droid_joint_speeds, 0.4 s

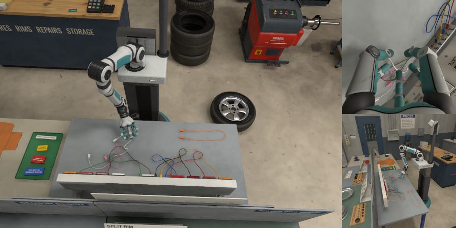R joints 22 62 136 -38 -57 20, 440 -16 915, 62 30 -72, 78 -28 56, 50, tips 0 -33 147, 31 -10 146, 20 27 146, -19 26 147, -31 -10 146. Torso joints 895. Base. Camera 1194 247 2393, -55 1 -84, -4 100 4

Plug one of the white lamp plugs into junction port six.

[-0.06, -0.03, 0.08, 0.25, -0.13, 0.06, 0.68, 0.000, 0.000, 0.000, 0.000, 0.000, 0.000, 0.000, 0.000, 0.000, 0.000, 0.000, 0.000, 0.000, 0.000, 0.000, 0.000, 0.000, 0.000, 0.000]
